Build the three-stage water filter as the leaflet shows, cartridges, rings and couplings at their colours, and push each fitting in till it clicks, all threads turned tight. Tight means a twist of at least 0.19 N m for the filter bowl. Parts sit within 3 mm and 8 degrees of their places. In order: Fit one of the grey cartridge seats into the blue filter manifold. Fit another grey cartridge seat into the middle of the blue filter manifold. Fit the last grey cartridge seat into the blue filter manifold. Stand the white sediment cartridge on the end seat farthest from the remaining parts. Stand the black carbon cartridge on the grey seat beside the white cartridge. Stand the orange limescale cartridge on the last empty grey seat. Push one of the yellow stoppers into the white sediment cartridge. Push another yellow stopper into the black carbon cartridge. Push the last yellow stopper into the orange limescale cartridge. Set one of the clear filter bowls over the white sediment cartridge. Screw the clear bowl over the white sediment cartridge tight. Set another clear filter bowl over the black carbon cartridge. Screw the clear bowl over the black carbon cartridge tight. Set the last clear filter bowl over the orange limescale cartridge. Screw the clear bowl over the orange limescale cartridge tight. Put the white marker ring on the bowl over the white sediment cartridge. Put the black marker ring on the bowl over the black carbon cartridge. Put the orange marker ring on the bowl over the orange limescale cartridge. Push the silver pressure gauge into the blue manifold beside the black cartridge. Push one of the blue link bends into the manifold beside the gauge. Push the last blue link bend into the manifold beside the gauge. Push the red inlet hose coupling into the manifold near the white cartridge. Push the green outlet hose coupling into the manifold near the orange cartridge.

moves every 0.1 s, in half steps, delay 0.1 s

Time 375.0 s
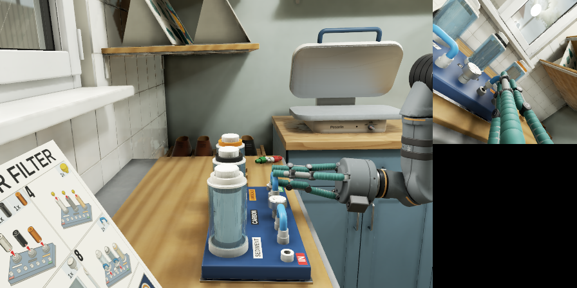C514 R532563436401491507509400497019e612512431

R500508500
R500510500
R500510500
R500510500501500497500
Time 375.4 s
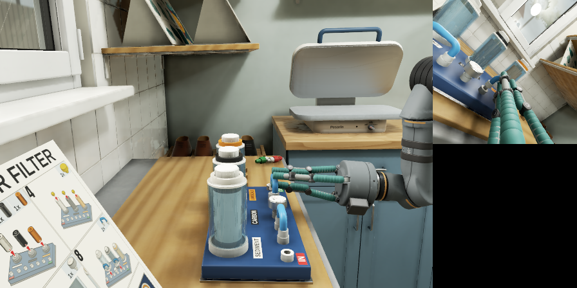C514 R532565436401490507510401497019e613514432

hold
hold
hold
R500512500
R500516500
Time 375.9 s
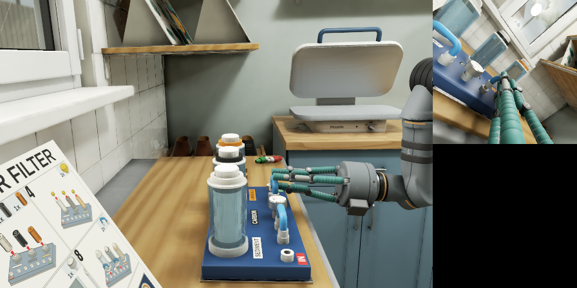C514 R532565436401491507509400497019e612513432

R500518500
R500518500
R500522500
R500524500
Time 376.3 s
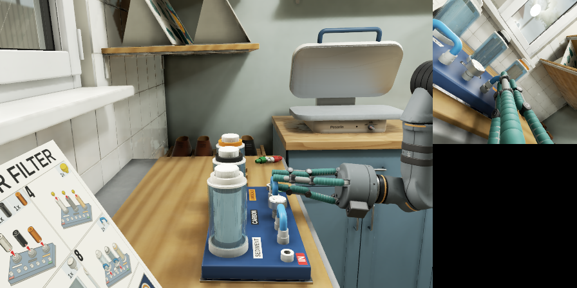C514 R532566436401489507510401497019e613516432

R498528501
R498530501
hold
hold
